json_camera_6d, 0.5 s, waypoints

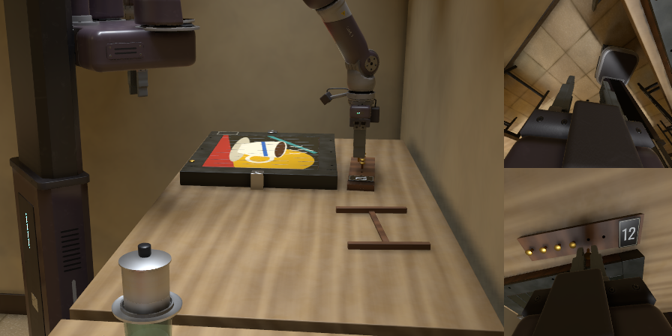R 270 -41 1614, 1 96 27, -19 27 -95, 13. L -333 -225 1881, 0 96 27, 56 22 -80, 50. Base. Camera 456, 0 -96 -26
{"right": {"position": [0.270, -0.041, 1.614], "rotation": [0.982, 0.038, -0.186, -0.189, 0.267, -0.945], "gripper": 0.013}, "left": {"position": [-0.333, -0.225, 1.881], "rotation": [0.831, -0.151, 0.535, 0.556, 0.221, -0.801], "gripper": 0.050}, "base": [0.000, 0.000, 0.000]}

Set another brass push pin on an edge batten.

{"right": {"position": [0.095, -0.076, 1.674], "rotation": [0.982, 0.045, -0.184, -0.189, 0.261, -0.947], "gripper": 0.000}, "left": {"position": [-0.335, -0.225, 1.882], "rotation": [0.832, -0.151, 0.534, 0.555, 0.221, -0.802], "gripper": 0.050}, "base": [0.000, 0.000, 0.000]}
